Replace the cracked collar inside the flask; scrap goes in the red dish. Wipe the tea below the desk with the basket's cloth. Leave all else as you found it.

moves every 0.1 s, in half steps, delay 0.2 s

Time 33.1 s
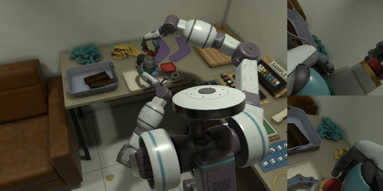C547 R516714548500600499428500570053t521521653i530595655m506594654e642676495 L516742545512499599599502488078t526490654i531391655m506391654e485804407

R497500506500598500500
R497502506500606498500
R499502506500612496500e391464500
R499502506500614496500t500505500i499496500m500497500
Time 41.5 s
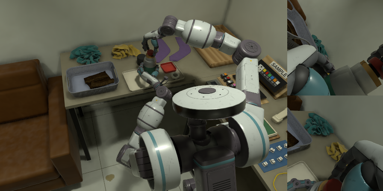C547 R516713548500600499442500582053t522521653i530595655m505594654e640674495 L516742545512499599599502488078t526490654i531391655m506391654e485804407

R499502506500606498500e410452498
R497500506502612498500t500503500i500499500
R499500506502614496500t500506500i500496500m500496500e378472497
R500504504500614496500t500506500i500495500m500495500e376470489
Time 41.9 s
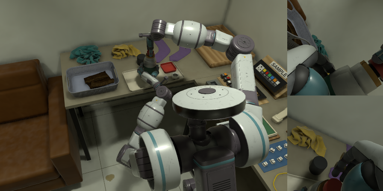C547 R516713549498600499522501598053t522521653i530595655m505594654e623665495 L516742545512499599599502489078t526490654i531391655m506391654e485804407

R500502504500582496500t499505500i500495500m500495500e407466484
R500498504500538496500t500499500i500495500m500495500
Ri500495500m500495500
Rt501508499i500496499m500499500
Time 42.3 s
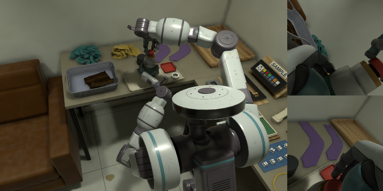C547 R516713549499600500571501571043t521526653i530589655m505589654e606660493 L516742545512499599599502488078t526490654i531391655m506392654e485804407

R498502504500466498500t502523495i499489497m501496498
R496502502500422498500t503536490i499481494m501492497e580498503
R502500502500394500500t503534489i500479493m501491496
R502500502500386502500i500478494m500489497
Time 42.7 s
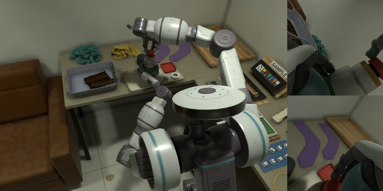C547 R516713549500600500559500581037t522528653i530586654m506586654e612660493 L516742545512499599599502488078t526490654i531391655m506392654e485804407

R500500502500388502500t502531491i499480494m500490497
R500500502500392502500t502529492i499481495m500491497e600548503
R502500502500400504500t501525493i500485496m501492497
R502500502500408504500t501522495i500487497m501494498e560548502
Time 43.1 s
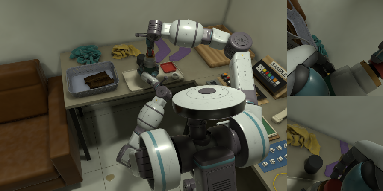C547 R516713549501600500474501597036t522529653i530585654m505585654e634667494 L516742545512499599599502488078t526490654i531391655m506392654e485804407

R502500504500414504500t500518496i499489497m500495498
R500500504500416502500t500516497i499490498m500495499
R502502504500418502500e509548509
R500502504500418502500i500489498e486564515
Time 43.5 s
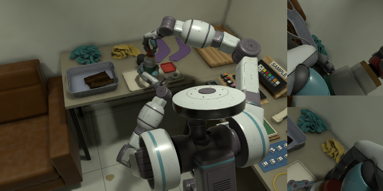C547 R516713548501600500426500568037t522528653i530585654m506586654e642677495 L516742545512499599599502488078t526490654i531391655m506392654e485804407

R500502504498414502500e455592523
R500502504498410502500e429604525
R500502504498406500500t500514497i500491498m500496499
R500504502498402500500t500513497i500492498
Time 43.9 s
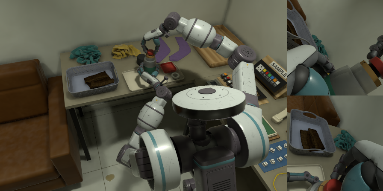C547 R516712548500600500401500513037t522528653i530585655m506586654e635694499 L516742545511499599599502489078t526490654i531391655m506391654e485804407

R500504502498412500500t499512498m500497499
R498502502498450500500i499493498
R498502502500484498500t500514497i499492498m501496498
Rt500516497i499491498
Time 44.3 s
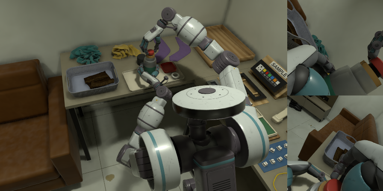C547 R517712548499600500413499451037t522528653i530585654m505585654e618697501 L516742546511499599599502489078t526490654i531391655m506392654e485804407

Rt500517496
Rt500518496i500489497m500495498
Rt500516497i500490498m500496499
R498502502500498500500t500506499i500496499m500498499
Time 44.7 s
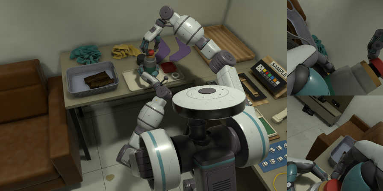C547 R517712548500600500413500450037t522528653i530585654m506586654e618697501 L516742545511499599599502489078t526490654i531391655m506391654e485804407

Rt500499500i499500500m501500500
R498502504498532500500i500501500m500501500
R498502504500576500500i500501500e595476492
R500502504500594502500t500501500i500502500m500502500e621434483
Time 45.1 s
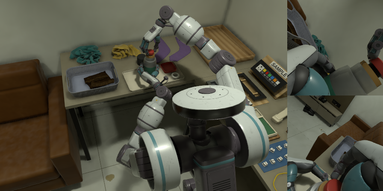C547 R517712548500600500413500451040t522526653i530586654m506586654e620697501 L516742545512499599599502488078t526490654i531391655m506392654e485804407

R502500502500592504500t501499500i500503500m500503500e603426479
R500502504500586504500t501495500i500507500m500506500
R497506506500584502500t500495500m500506500
R499504506500582502500t500497500e532448483
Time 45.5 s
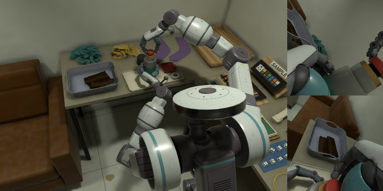C547 R516712548501600500401501514044t522525653i530589654m506589654e639685497 L516742545512499599599502488078t526490654i531391655m506391654e485804407

R500502504502582502500m500502500
R500500504502584500500e495456491
R497502506502584500500
R499504506500590500500t500501500
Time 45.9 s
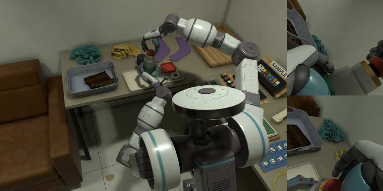C547 R516712548500600499431501573053t522521653i530594655m506594654e642675495 L516742545512499599599502488078t526490654i531391655m506391654e485804407

R499504506500596500500
R499500506500604498500e416452499
R499502506500610496500
R499500506500614496500t500503500i500497500m500498500e382468497
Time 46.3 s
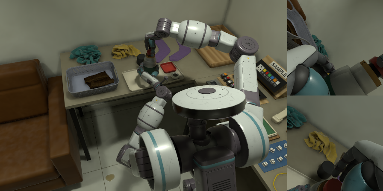C547 R516713549498600499483501599052t522521653i530594655m506594654e631667495 L516742545512499599599502489078t526490654i531391655m506391654e485804407

R501506506500616496500t500506500i500495500m500494500e378476493
R502502504500598496500i500495500m500496500e391466484
R500500502500556496500t499505500i500495500m500496500
Rt500499500i500495500m500496500
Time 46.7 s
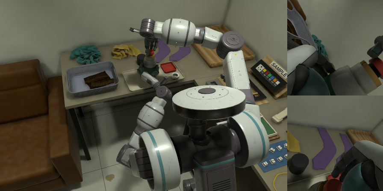C547 R516713550498600499560502580045t522525654i530590655m506590654e608661493 L516742545512499599599502488078t526490654i531391655m506392654e485804407

Ri500499500m500496500
R501502506500482498500t501514497i500493498m500498499
R498502504500440498500t502532492i500484496m500494498e560492500
R500502502500404500500t504541486i499477493m500490496
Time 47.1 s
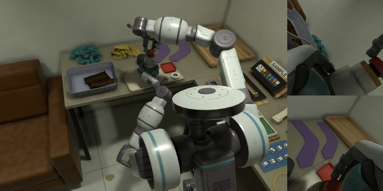C547 R517712549499600500571501571041t522525654i530587655m506586654e606660493 L516742545512499599599502488078t526490654i531391655m506391654e485804407

R502502502500388500500t503537488i499478494
R502502502500388502500t503534489m501489497
R502502502500392502500t502530491i500480495m501490498
R502502504500396504500t501526493i500483496m501492498e590546502
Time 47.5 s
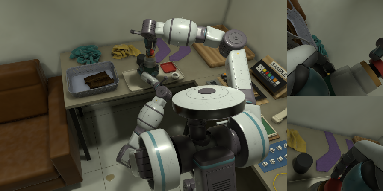C547 R516712549501600499511500599035t522530653i530586654m505586654e627663494 L516742546512499599599502488078t526490654i531391655m506391654e485804407

R502502504500404504500t500521494i500486496m500494498
R502502504500412504500t500517496i499490498m500496499
R502502504500416502500t499513497i499493498m500498499
R500502504500416502500m501497499e513548507
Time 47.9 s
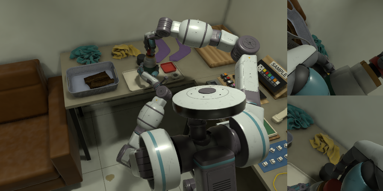C547 R516712548501600500442500582036t522529653i530585654m506586654e641673494 L516742545512499599599502488078t526490654i531391655m506391654e485804407

R500502504498418502500i500492498
R500502504498416502500t500517496i500489498m501495498e468580521
R500504504498412502500t501520496i500488498m500494498e437612527
R502506504498408500500t501521495i499487497m500493498e415598523
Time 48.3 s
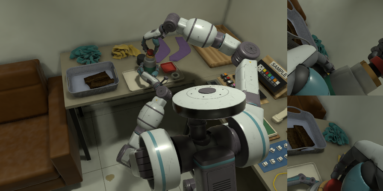C547 R516711548500600501404500527037t521529653i530586654m506587654e640685497 L516742545512499599599502488078t526490654i531391655m506391654e485804407

R502506502498404500500
R500502502498404500500t501519496i499488497m500494498
R498500502498434498500i499489497
R498496502498472498500t502518496
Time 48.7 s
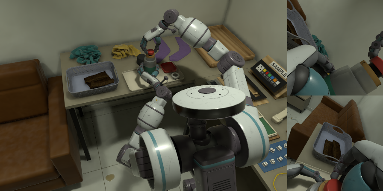C547 R517712548499600500408499460036t521529653i530586655m506586654e622698501 L516742545511499599599502489078t526490654i531391655m506391654e485804407

Ri500490498m501495499
hold
hold
R498502504
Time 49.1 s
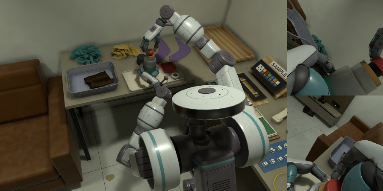C547 R517711548499600500414499449037t521529653i530586655m506586654e617697501 L516742545512499599599502488078t526490654i531391655m506391654e485804407

Rt501516496
R500494502t501515497
R500478502i499490497e496482500
R499460506500502500500e494468497
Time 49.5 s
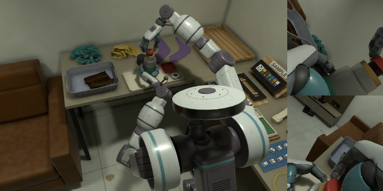C547 R517711548500600500414499449037t521529653i530586655m506587654e617697501 L516742545512499599599502488078t526490654i531391655m506392654e485804407

R503448510500508500500
R510454523500516500500t502517496
R519472546500522500500t502519496i499488498m500494498
R525500565500526500500
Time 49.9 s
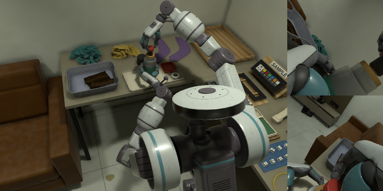C547 R518700550500600500411499455037t521529653i530586654m506586654e616690500 L516742545512499599599502488078t526490654i531391655m506392654e485804407

R525528567500528500500i499488497
R524556559500530500500t502518496e530518503
R519582546502532500500t502516496i500489497
R513598534502534500500
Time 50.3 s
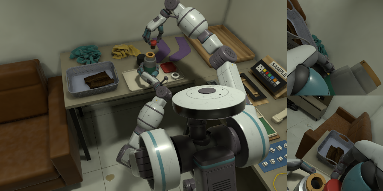C547 R523705562500600499404499473036t521529653i530586655m506586654e619691500 L516742545512499599599502488078t526490654i531391655m506392654e485804407

R508608523500536500500
R504608515500536500500t501518496e557556496
R501608508502534500500t501519496i499488497e555550494
R500606504502534500500e551550491
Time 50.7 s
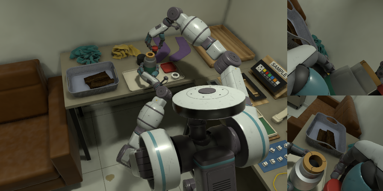C547 R525723567500600499400500496036t522529653i530586655m506586654e629702500 L516742545512499599599502488078t526490654i531391655m506392654e485804407

R500608502500536502500e547550491
R500602502500532502500e539544490
R500588502502526500500e529536491
R498568500502520500500e521528492
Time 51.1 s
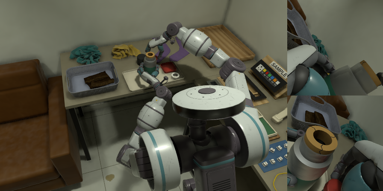C547 R525747568500600500403500524036t521529653i530586655m506586654e639711498 L516742545512499599599502488078t526490654i531391655m506392654e485804407

R498546500e513518495
R500528502
Rt501518496i500489497
hold
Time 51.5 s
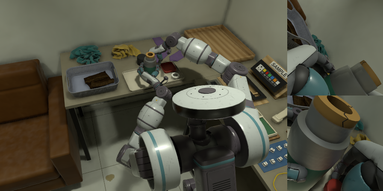C547 R525757568500600500405500532036t521529653i530586655m506586654e641716497 L516742545512499599599502488078t526490654i531391655m506392654e485804407

hold
hold
Rt501519496i499488497
R498506504
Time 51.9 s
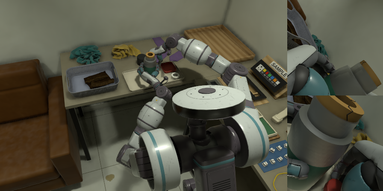C547 R525757568500600501405500532036t521529653i530586654m506586654e641716497 L516742545512499599599502488078t526490654i531391655m506392654e485804407

hold
hold
hold
Rt501511498i500493499m500497499
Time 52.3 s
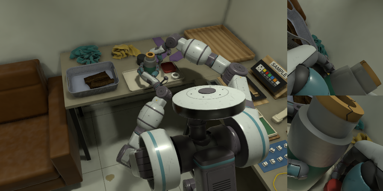C547 R525757568500600501405500532036t521529653i530586654m506586654e641716497 L516742545512499599599502488078t526490654i531391655m506392654e485804407

R500504504t500501500i500499500m500499500
Rt500499500i500501500m500501500
hold
Rt500500499i500501500m500501500
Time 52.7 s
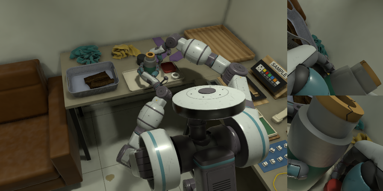C547 R525757568500600501405500532038t521528653i530586655m505586654e641716497 L516742545512499599599502488078t526490654i531391655m506392654e485804407

R500500502t500501500
R500480502t500498500i500503500m500503500
R500456502498498500500t500493500i500508500m500508500
R498426502498494500500t500490500i500510500m500510500
